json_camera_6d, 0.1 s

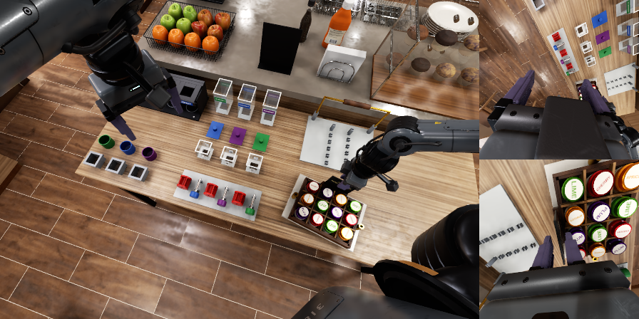R 361 78 757, 0 40 92, -47 81 -36, 26. L -170 -81 431, 0 40 91, 80 -55 24, 94. Base. Camera 1605, 0 -40 -91
{"right": {"position": [0.361, 0.078, 0.757], "rotation": [0.883, 0.429, -0.189, -0.468, 0.809, -0.356], "gripper": 0.026}, "left": {"position": [-0.170, -0.081, 0.431], "rotation": [-0.602, -0.730, 0.323, 0.798, -0.551, 0.243], "gripper": 0.094}, "base": [0.000, 0.000, 0.000]}

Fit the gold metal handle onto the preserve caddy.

{"right": {"position": [0.361, 0.078, 0.757], "rotation": [0.884, 0.428, -0.189, -0.468, 0.809, -0.355], "gripper": 0.026}, "left": {"position": [-0.170, -0.081, 0.431], "rotation": [-0.602, -0.730, 0.323, 0.798, -0.551, 0.243], "gripper": 0.094}, "base": [0.000, 0.000, 0.000]}
